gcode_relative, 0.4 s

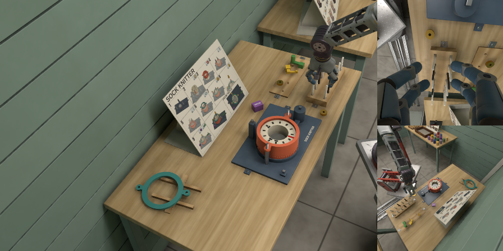R 501 -346 162, -16 -22 -96, 86 -50 -3, 49, tips 18 -39 147, 18 26 147, -18 28 147, -18 -28 147. Camera 1029 940 1335, 2 -69 -72, -99 8 -10

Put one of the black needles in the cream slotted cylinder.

G91 G1 X-43.8 Y-38.9 Z-6.9 A-2.8 B0.0 C-4.4 S22.6
M100 (thumb) 0.0 14.6 0.0
M100 (index) 0.0 -6.7 0.2
M100 (middle) 0.0 -7.7 0.1
M100 (ring) 0.0 7.8 0.1
